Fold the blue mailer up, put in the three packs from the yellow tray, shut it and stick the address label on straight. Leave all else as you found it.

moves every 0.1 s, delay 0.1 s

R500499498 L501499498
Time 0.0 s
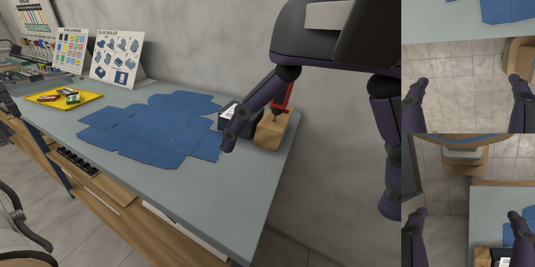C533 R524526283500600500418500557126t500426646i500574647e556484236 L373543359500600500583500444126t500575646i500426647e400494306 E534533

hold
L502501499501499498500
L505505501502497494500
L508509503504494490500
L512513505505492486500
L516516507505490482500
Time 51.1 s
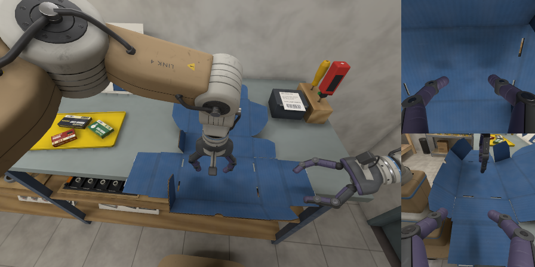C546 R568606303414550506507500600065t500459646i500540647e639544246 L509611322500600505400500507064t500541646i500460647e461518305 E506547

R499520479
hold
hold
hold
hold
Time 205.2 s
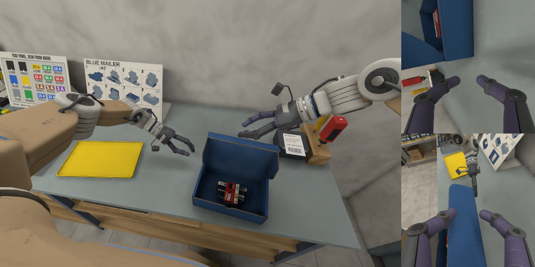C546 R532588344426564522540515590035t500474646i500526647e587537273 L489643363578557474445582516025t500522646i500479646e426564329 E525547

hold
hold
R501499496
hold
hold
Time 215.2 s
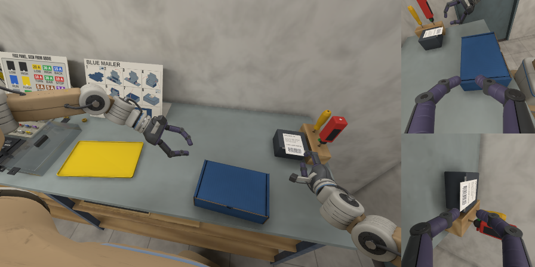C546 R596633344518542589508409541026t500478646i500521646e613573243 L489612344581557486474514404022t500520646i500481647e392552318 E525547

R503518517
R503510518
R504505516
R504502514
R503500513
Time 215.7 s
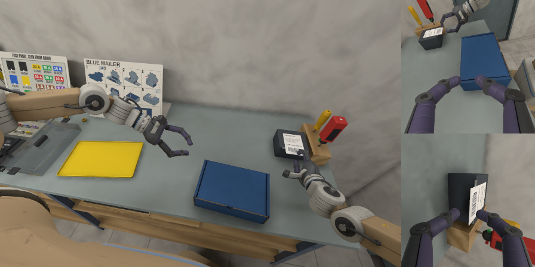C546 R597640353518542589508409541026t500478646i500521646e605577248 L489612344581557486474514404022t500520646i500481647e392552318 E525547

R503499511
R502499507
hold
hold
hold
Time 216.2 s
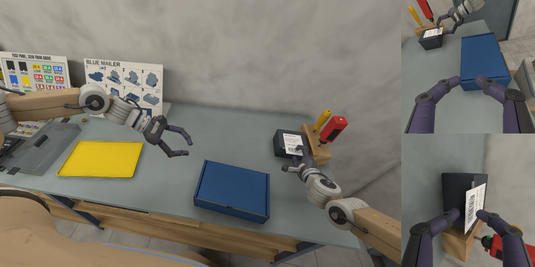C546 R599641358518542589508409541026t500478646i500521646e601578251 L489612344581557486474514404022t500520646i500481647e392552318 E525547

hold
hold
R501497498
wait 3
Rt500506500i500496501
R500498498
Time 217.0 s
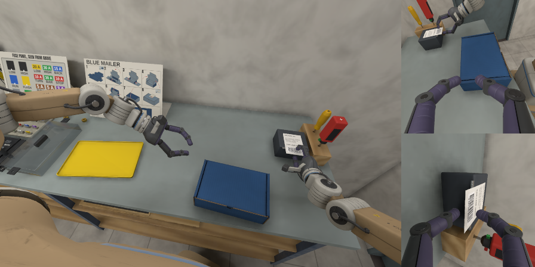C546 R599640358518542589508409541024t500479646i500520647e601577251 L489612344581557486474514405022t500520646i500481647e392552318 E525547

Rt500506500i500495500
Rt500506500i500494500
Rt500506500i500494500
Rt500506500i500494500
Rt500506500i500494500
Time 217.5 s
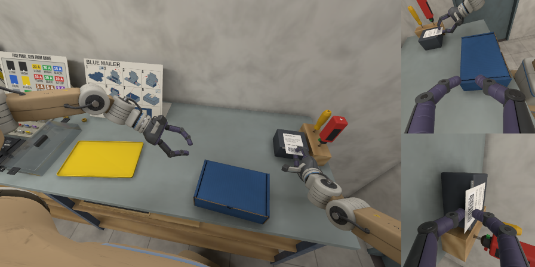C546 R599640358518542589508409541007t500489646i500513647e601577251 L489612344581557486474514405022t500520646i500481647e392552318 E525547

Rt500506500i500494500
Ri500494500
Rt500505497i500492496
Rt500513492i500479488
Rt500521487i500469480
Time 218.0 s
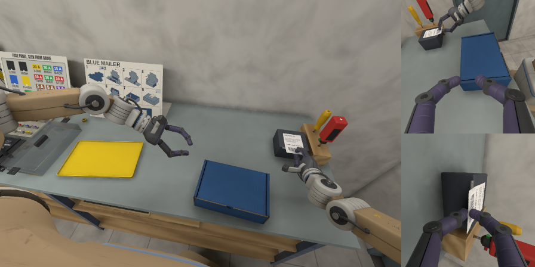C546 R599640358518542589508409541000t500494646i500508647e601577251 L489612344581557486474514404022t500520646i500481647e392552318 E525547

Rt500522487i500468479
R500497496i500468479
R499495492
R498493488
R498491485
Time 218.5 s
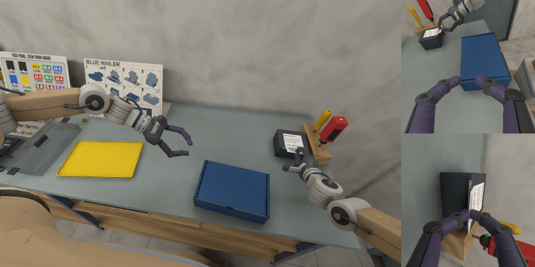C546 R598639356518542589508409541000t500497644i500508646e604577249 L489612344581557486474514404022t500520646i500481647e392552317 E525547

R498489486t500518490i500467479
R498489487e512492495
R498488486
R498486484
R497485481
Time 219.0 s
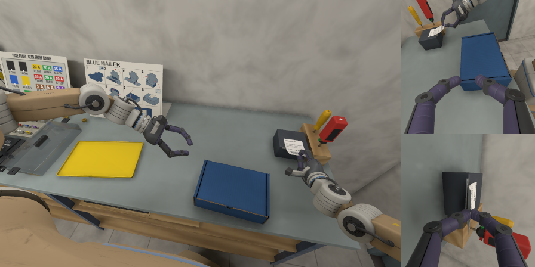C546 R597634349518542589508409541000t500497644i500507646e611573245 L489612344581557486474514405022t500520646i500481647e392552318 E525547

R497482480
R497479480
R497477480500500500500
R497476483e514486492
R498472487e513484494
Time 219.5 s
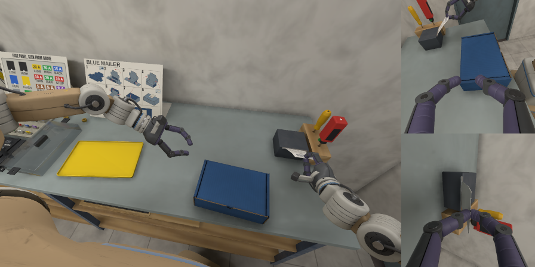C546 R595625341518543589508410542000t500497644i500507646e618570240 L489612344581557486474514405022t500520646i500481647e392552318 E525547

R499468493e512484495
R500465497e511485495
R500471498e508487497
R501484499
hold
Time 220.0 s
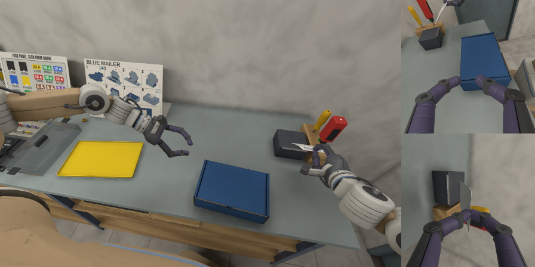C546 R595610338518542589508409542000t500497644i500507646e624561237 L489612344581557486474514405022t500520646i500481647e392552318 E525547

hold
hold
hold
hold
hold
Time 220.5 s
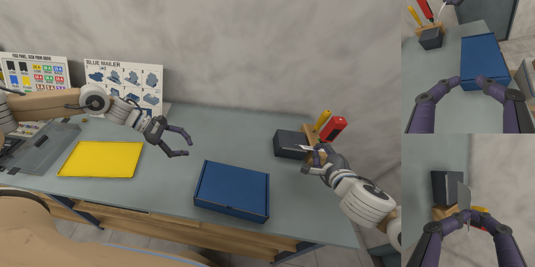C546 R595610338518542589508409542000t500497644i500507646e624561237 L489612344581557486474514405022t500520646i500481647e392552318 E525547

R499499499t500517490i500467478
hold
R500499498
hold
R498499497
R483499493
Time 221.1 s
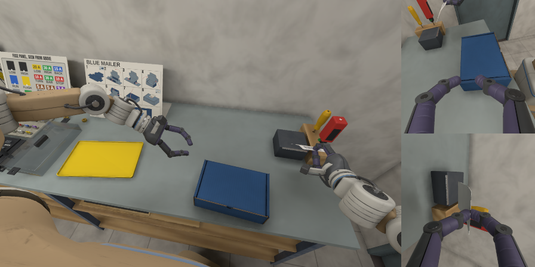C546 R594610338518542589508409542000t500497644i500507646e624562237 L489612344581557486474514405022t500520646i500481647e392552318 E525547

R466499488500501500500
R456499485500502500500e482508522
R454499484500502500500e477504530
R454499484501502500500e470497538
R455499484501502500500e461487547
